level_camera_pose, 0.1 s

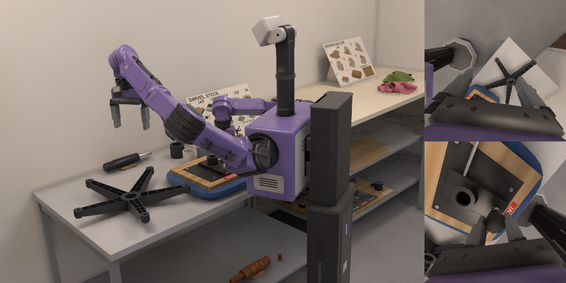R 6 754 1904, 0 100 0, 99 0 -13, 41. L -287 466 1484, 0 100 0, -94 0 34, 94. Base. Camera 1600, -2 34 94, 100 6 0
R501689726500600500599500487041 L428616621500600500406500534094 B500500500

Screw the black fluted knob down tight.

R501689726500600500573500431031
